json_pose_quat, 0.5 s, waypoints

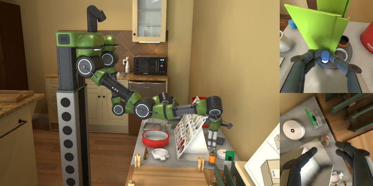R 747 -305 122, 0 -1 -100, -34 -94 1, 46, tips 0 -32 145, 12 31 146, -12 31 146. L 552 380 71, -3 74 -67, 100 1 -3, 14, tips 0 14 145, 12 -17 146, -12 -18 146. Base. Camera 485 -1459 656, -10 97 -23, 99 11 1
{"right": {"position": [0.747, -0.305, 0.122], "rotation": [0.004, 0.985, -0.175, 0.001], "gripper": 0.046, "thumb": [0.000, -0.032, 0.145], "index": [0.012, 0.031, 0.146], "middle": [-0.012, 0.031, 0.146]}, "left": {"position": [0.552, 0.380, 0.071], "rotation": [0.299, -0.647, -0.645, -0.277], "gripper": 0.014, "thumb": [0.000, 0.014, 0.145], "index": [0.012, -0.017, 0.146], "middle": [-0.012, -0.018, 0.146]}, "base": [0.000, 0.000, 0.000]}

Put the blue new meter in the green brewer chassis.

{"right": {"position": [0.747, -0.304, 0.122], "gripper": 0.047, "thumb": [0.000, -0.033, 0.146], "index": [0.012, 0.031, 0.147], "middle": [-0.012, 0.031, 0.147]}, "left": {"position": [0.553, 0.380, 0.054], "rotation": [0.298, -0.650, -0.645, -0.270], "gripper": 0.000, "thumb": [0.000, -0.001, 0.138], "index": [0.012, -0.004, 0.142], "middle": [-0.012, -0.004, 0.141]}}
